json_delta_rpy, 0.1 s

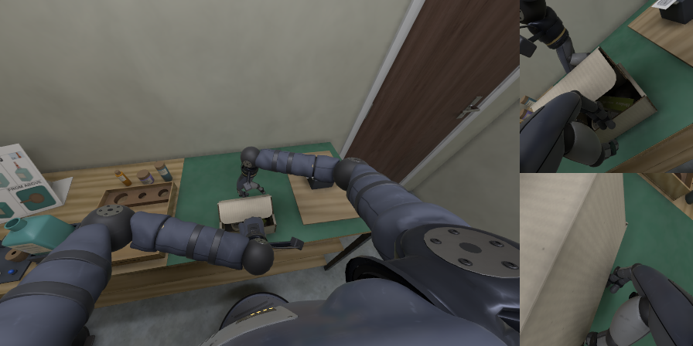R 526 -161 91, -16 -47 -87, 40 77 -50, 69, tips 16 5 125, 25 89 125, 6 89 125, -10 40 66, -22 39 59. L 333 -102 126, 4 -1 -100, -98 21 -4, 19, tips 15 -32 124, 23 -61 125, 7 -70 128, -10 -40 66, -21 -39 60. Base. Camera 122 -29 726, 61 -24 -76, -37 -93 0

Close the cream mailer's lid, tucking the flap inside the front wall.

{"right": {"position": {"x": -1.4, "y": 1.5, "z": 1.5}, "rotation": {"roll": -2.0, "pitch": 1.1, "yaw": -3.0}, "grip": 0.73}, "left": {"position": {"x": 6.4, "y": -1.2, "z": -7.2}, "rotation": {"roll": -0.3, "pitch": -1.3, "yaw": 0.0}, "grip": 0.17, "middle": {"middle_x": -0.5, "middle_y": 1.4, "middle_z": -0.7}}}
